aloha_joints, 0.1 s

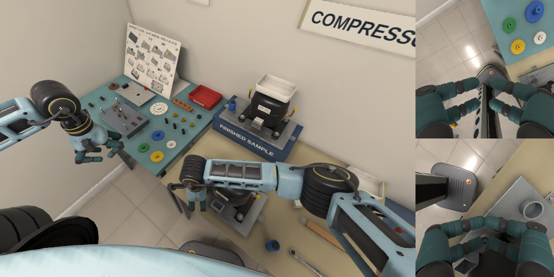R joints 58 -2 -100 86 -121 81 -102, 307 98 859, -1 -1 -100, 96 27 -1, 0, tips 19 -6 109, 19 7 108, -19 10 109, -19 -10 108. L joints 115 104 -119 132 -98 91 -22, 317 388 1037, 0 0 -100, 63 -77 0, 14, tips 19 15 109, 19 -15 109, -19 -15 109, -19 15 109. Torso joints 802. Base. Camera 125 19 1493, 58 13 -80, 22 -97 0
[2.002, 1.821, -2.071, 2.301, -1.705, 1.583, -0.378, 0.12, 0.019, 0.015, 0.109, 0.019, -0.015, 0.109, -0.019, -0.015, 0.109, -0.019, 0.015, 0.109, 1.018, -0.028, -1.738, 1.509, -2.117, 1.420, -1.784, 0.00, 0.019, -0.006, 0.109, 0.019, 0.007, 0.108, -0.019, 0.010, 0.109, -0.019, -0.010, 0.108, 0.802, 0.000, 0.000, 0.000]

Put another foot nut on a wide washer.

[2.002, 1.824, -2.070, 2.302, -1.704, 1.584, -0.379, 0.12, 0.019, 0.015, 0.109, 0.019, -0.015, 0.109, -0.019, -0.015, 0.109, -0.019, 0.015, 0.110, 1.030, -0.063, -1.735, 1.362, -2.089, 1.357, -1.952, 0.00, 0.019, -0.005, 0.108, 0.019, 0.005, 0.107, -0.019, 0.008, 0.107, -0.019, -0.008, 0.107, 0.802, 0.000, 0.000, 0.000]
